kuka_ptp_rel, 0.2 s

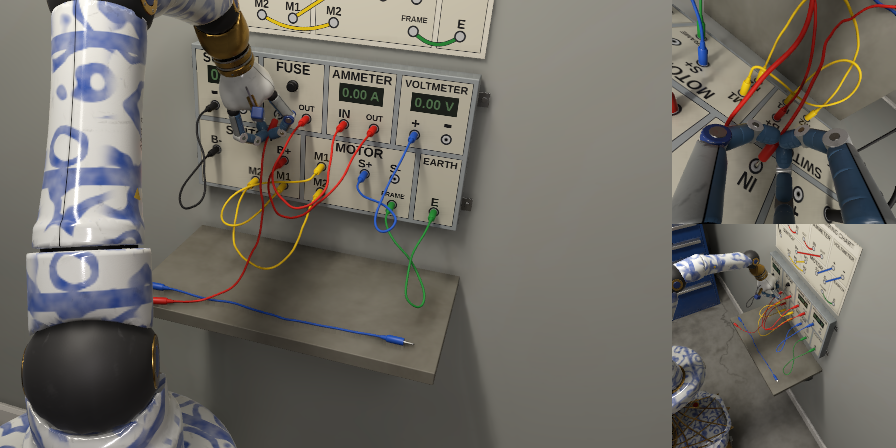R joints -28 30 -19 78 -6 51 -79, 661 97 1069, 41 -15 -90, -5 98 -19, 2, tips 0 -13 133, 1 2 133, -10 6 132. Torso joints 519. Base. Camera -290 -312 1456, 85 25 -47, 30 -95 5

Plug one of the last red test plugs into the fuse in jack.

PTP_REL {A1 0.25, A2 0.66, A3 0.14, A4 -0.88, A5 0.16, A6 0.20, A7 -0.09}
GRIP(0.0)
